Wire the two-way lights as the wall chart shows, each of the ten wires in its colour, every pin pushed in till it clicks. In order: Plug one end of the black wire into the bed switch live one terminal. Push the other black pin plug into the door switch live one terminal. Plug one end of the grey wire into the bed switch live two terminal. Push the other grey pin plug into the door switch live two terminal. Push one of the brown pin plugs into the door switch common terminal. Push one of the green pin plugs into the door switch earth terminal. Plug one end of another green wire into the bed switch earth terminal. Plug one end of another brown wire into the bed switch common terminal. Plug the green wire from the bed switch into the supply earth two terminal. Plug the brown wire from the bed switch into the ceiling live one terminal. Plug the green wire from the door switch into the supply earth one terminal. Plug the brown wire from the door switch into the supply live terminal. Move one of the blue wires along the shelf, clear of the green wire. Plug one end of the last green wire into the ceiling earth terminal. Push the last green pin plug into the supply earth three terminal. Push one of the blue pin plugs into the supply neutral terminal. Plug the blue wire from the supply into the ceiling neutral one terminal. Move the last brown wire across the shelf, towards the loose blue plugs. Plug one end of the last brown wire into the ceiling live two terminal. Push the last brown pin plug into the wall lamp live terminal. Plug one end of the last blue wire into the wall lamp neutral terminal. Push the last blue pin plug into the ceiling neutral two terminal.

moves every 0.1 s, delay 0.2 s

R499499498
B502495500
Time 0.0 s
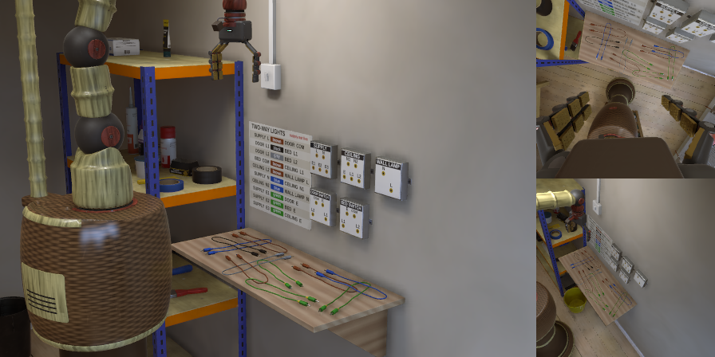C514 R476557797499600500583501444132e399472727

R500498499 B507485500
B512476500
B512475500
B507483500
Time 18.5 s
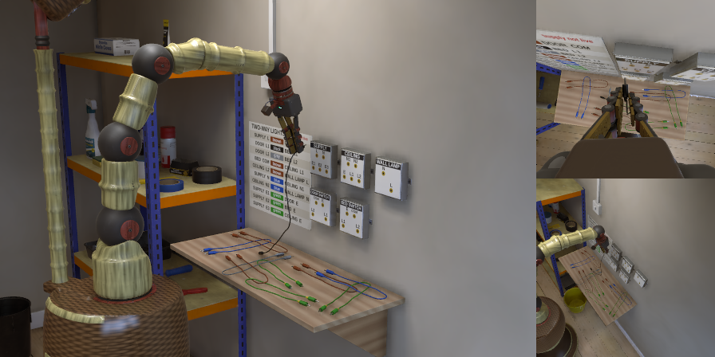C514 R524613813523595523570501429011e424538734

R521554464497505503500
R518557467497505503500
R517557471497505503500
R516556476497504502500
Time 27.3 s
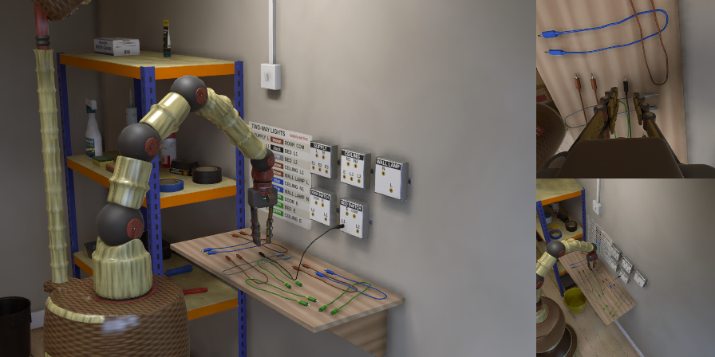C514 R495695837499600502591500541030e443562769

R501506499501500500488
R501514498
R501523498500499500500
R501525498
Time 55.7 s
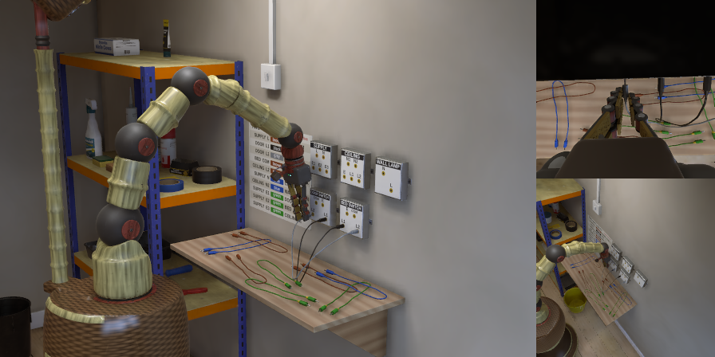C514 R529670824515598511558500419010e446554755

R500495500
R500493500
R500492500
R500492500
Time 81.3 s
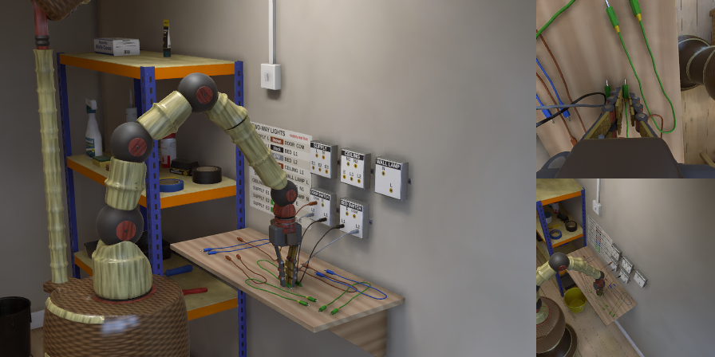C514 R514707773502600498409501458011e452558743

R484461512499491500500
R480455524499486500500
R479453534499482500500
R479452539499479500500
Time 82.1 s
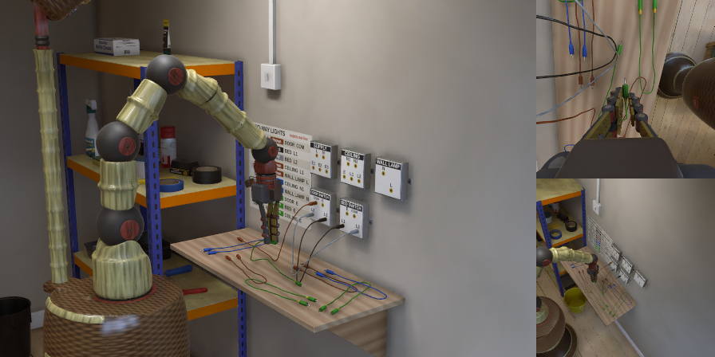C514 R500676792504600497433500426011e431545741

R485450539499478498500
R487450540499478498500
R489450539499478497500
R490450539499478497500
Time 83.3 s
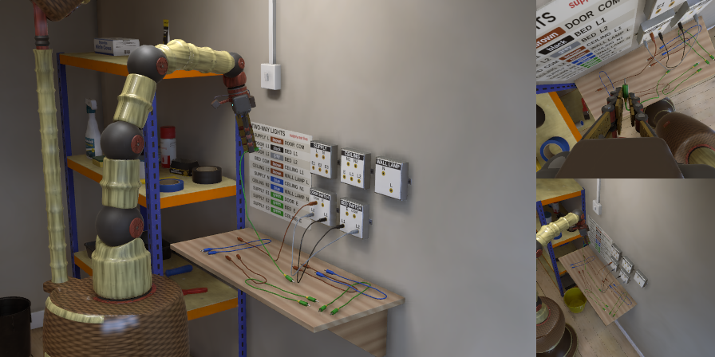C514 R484613843520598504523500403011e418539747

R496450526502483495500
R499451520503485495500
R502454514503487495500
R509462502503490496500
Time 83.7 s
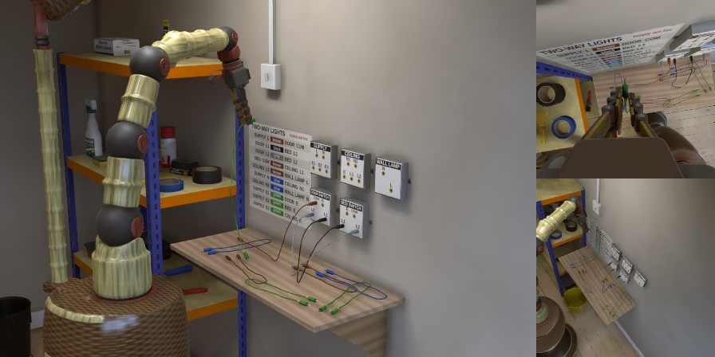C514 R482592856524596513549499413011e418540753

R516476490502492498500
R523497474501496500500
R527515462500499501500
R529527456499501502500
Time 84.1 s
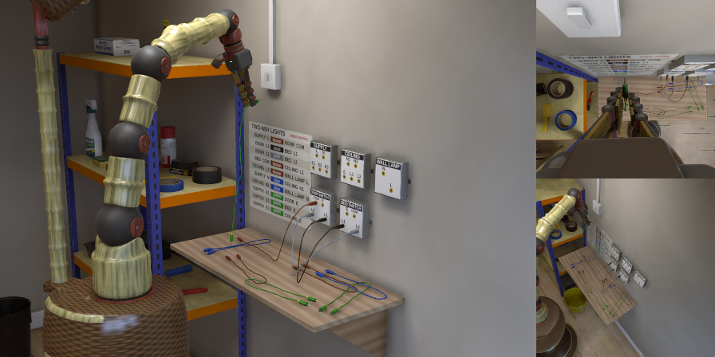C514 R486579857526595520561500421011e420540753

R529531455498501502500
R528538456497501502500
R527543457497501502500
R526547458498501502500
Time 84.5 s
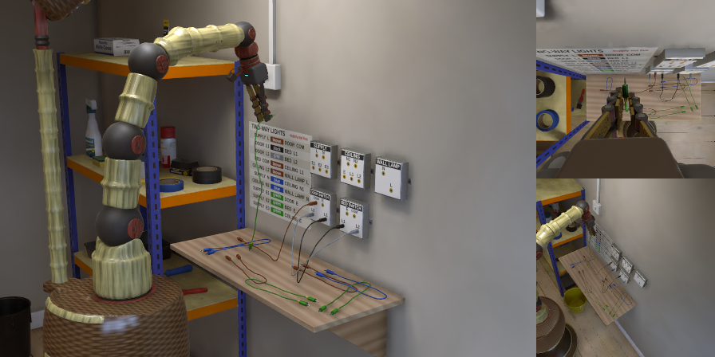C514 R499592839523596518560501420011e419537743

R525549459498501502500
R525551462498501502500
R526553466498501502500
R526556471498501502500
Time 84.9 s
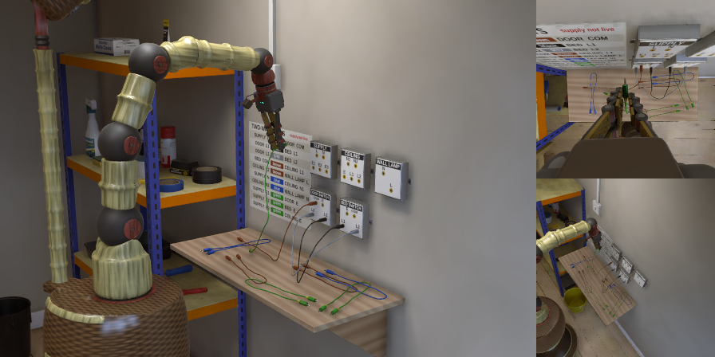C514 R510613821520597515560501420011e421537737

R525558476497501502500
R525557482
R525553489499500501500
R524545498499500500500
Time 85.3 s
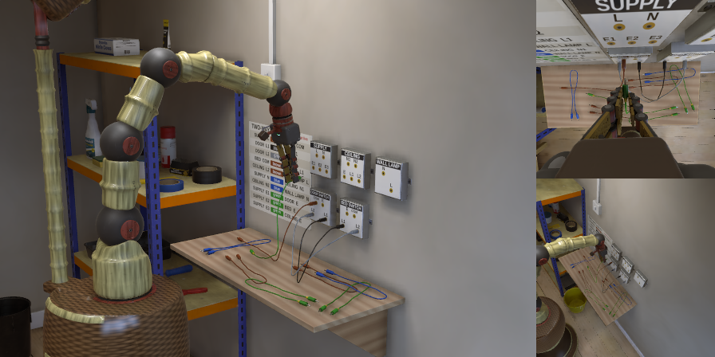C514 R521637810516598512558501419011e428541739

R523536506
R518524510
R511514509
R505504505
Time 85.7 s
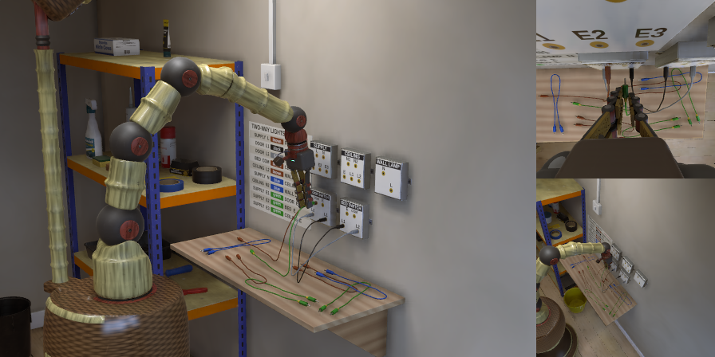C514 R532656810515598511558500419011e440547745

hold
hold
hold
hold
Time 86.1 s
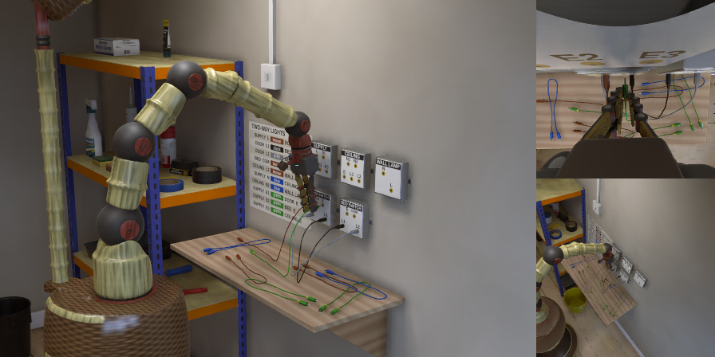C514 R534659812516598511558500419011e444550747

hold
hold
R498498500
hold
R499499500
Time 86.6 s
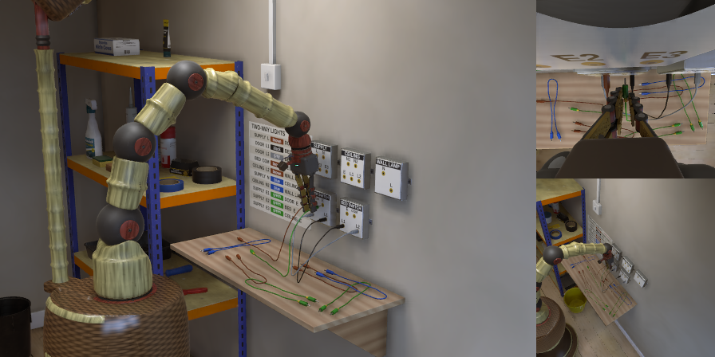C514 R534659812516598511558500419011e444550748

hold
hold
hold
R500497500
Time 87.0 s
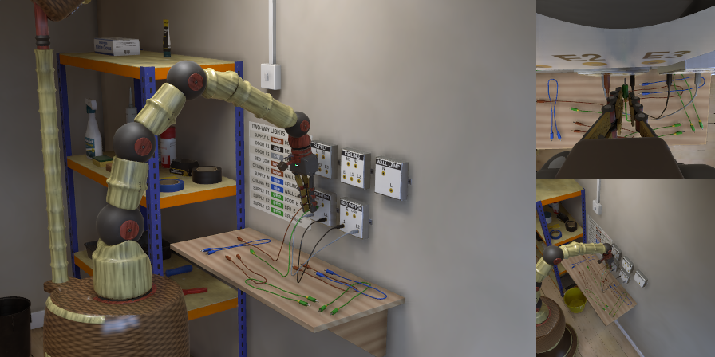C514 R534659812516598511558500419011e444550748

R502497501500499500500
R503498502
R503498502
R503497502
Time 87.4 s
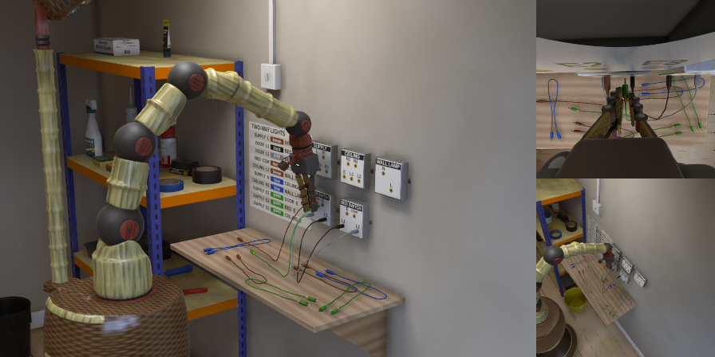C514 R535659813515598511559500419011e444550748

R502497501
R500497500
R500496500
R500495500
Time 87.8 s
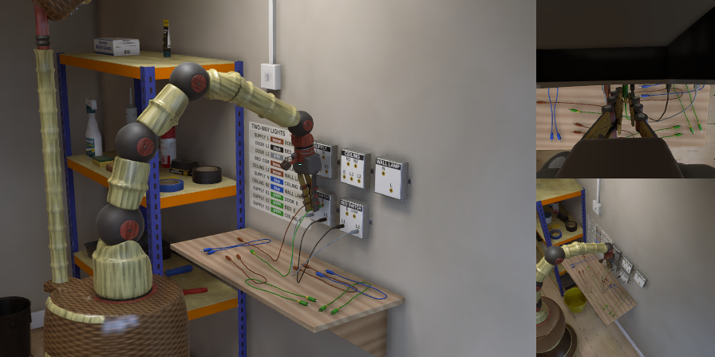C514 R536659813515598511559500419011e446551749

R500493500
R500492500
R500492500
R500491500
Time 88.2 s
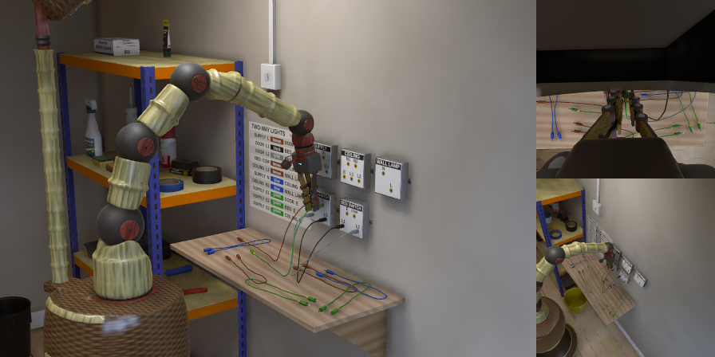C514 R536658813515598510559500419011e446551749

R500492500
R501495500
R501498501
R503499502
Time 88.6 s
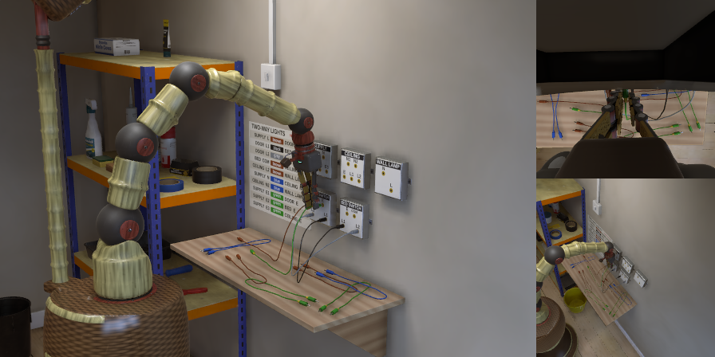C514 R536657813515598511559500419011e445550749

R504499503
R505499503
R505499503
R506499503
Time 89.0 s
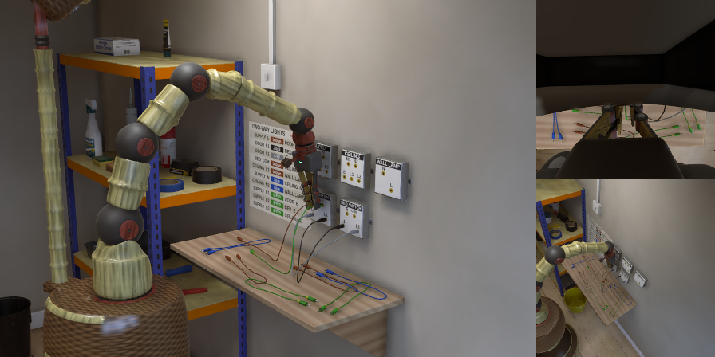C514 R537657814515598511559500419011e446551749

R507499504
R509499506
R509498506
R506498504
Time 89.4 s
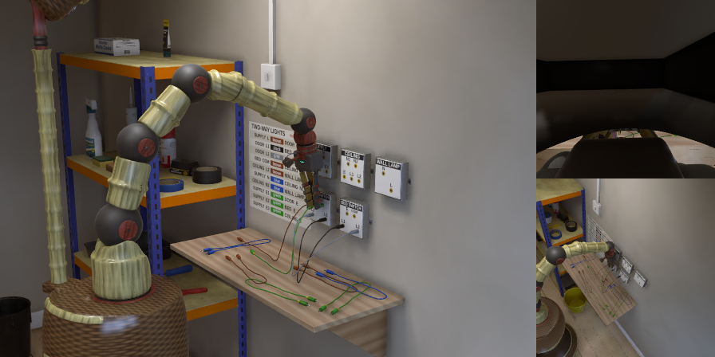C514 R538657815514598510559500419011e448552750

hold
R502498501
R499498499
R498498498
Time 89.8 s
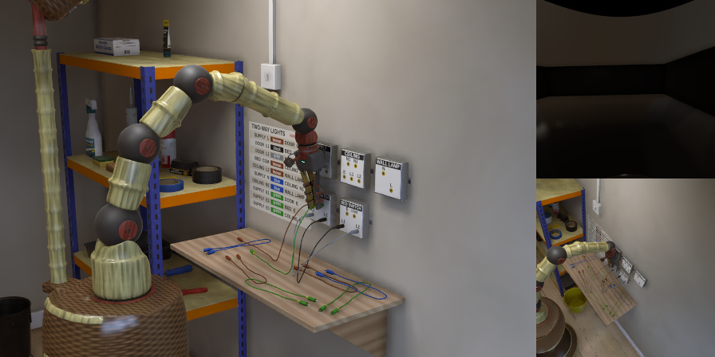C514 R538657815514599510559500419011e449553751

hold
hold
R499498499501500500510
hold
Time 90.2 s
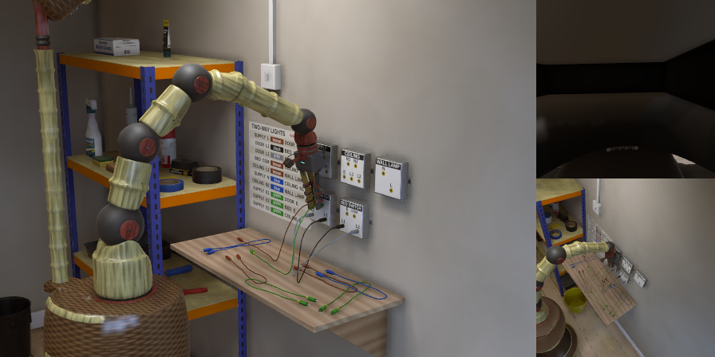C514 R538658815515598511559500419011e447552750

hold
hold
R498498499
hold
